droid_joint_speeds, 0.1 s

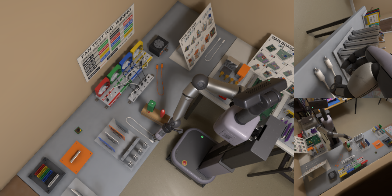R joints 103 -16 47 96 31 24 -112, 367 242 860, 34 -1 -94, 2 100 0, 9, tips 14 24 90, 15 54 91, 5 37 62, -8 34 56. Torso joints 825. Base. Camera 265 605 2443, 18 -32 -93, -80 -60 5

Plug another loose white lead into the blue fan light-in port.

[-0.40, 0.13, -0.03, -0.19, -0.41, 0.03, 0.02, 0.89, 0.000, 0.000, 0.000, 0.000, 0.000, 0.000, 0.000, 0.000, 0.000, 0.000, 0.000, 0.000, -0.001, 0.000, 0.000, 0.00]
